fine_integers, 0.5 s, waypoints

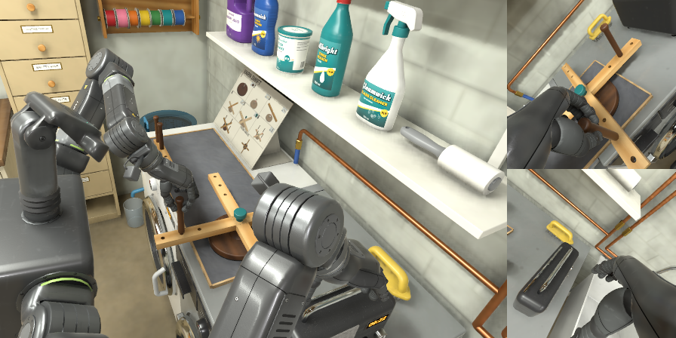R 438 -401 333, 0 0 -100, 100 0 0, 96, tips 15 -12 123, 21 106 124, 4 106 125, -13 107 122, -28 104 102. L 327 40 180, -1 1 -100, -96 27 1, 8, tips 16 -38 124, 22 -62 123, 4 -60 121, -10 -40 66, -21 -39 60. Base. Camera 167 -611 762, 41 72 -57, 89 -44 8
43825,-40102,33287,-22202,-22192,12,9600,1496,-1203,12307,2111,10563,12425,395,10632,12533,-1254,10667,12163,-2815,10435,10223,32722,3991,18005,18996,-24981,-166,833,1627,-3777,12439,2214,-6185,12313,419,-6036,12085,-987,-4003,6594,-2142,-3881,5965,0,0,0

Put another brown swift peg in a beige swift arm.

43823,-40115,33282,-22203,-22194,26,9600,1492,-1200,12307,2112,10562,12425,393,10631,12533,-1256,10665,12164,-2816,10434,10224,32683,3985,16957,19002,-24987,-169,0,1577,-4708,12134,2227,-5850,12187,400,-5517,11885,-992,-4003,6547,-2120,-3878,5972,3,-7,-1
